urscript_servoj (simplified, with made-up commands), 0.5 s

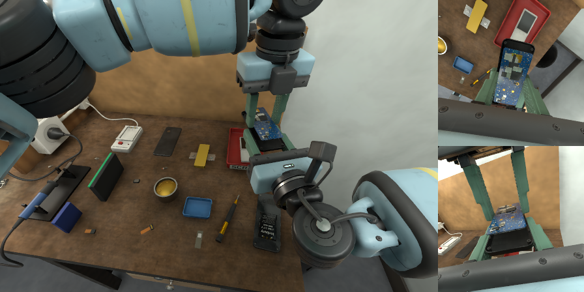R joints 127 31 -112 132 -16 -83 -73, 543 -37 147, 94 34 1, 34 -94 -1, 52. L joints 142 2 -88 68 104 -98 87, 551 -35 181, 0 0 -100, 34 -94 0, 43. Torso joints 268. Base. Head 8 45. Camera 236 11 411, 70 10 -71, 14 -99 0
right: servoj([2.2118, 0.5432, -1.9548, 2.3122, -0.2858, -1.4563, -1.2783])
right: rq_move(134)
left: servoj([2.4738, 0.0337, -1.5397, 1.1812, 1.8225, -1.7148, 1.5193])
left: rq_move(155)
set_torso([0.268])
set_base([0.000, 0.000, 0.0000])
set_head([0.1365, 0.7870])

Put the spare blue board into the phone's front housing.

right: servoj([2.2101, 0.5427, -1.9559, 2.3111, -0.2876, -1.4562, -1.2774])
right: rq_move(157)
left: servoj([2.4604, 0.0384, -1.5523, 1.1964, 1.8158, -1.6968, 1.5305])
left: rq_move(129)
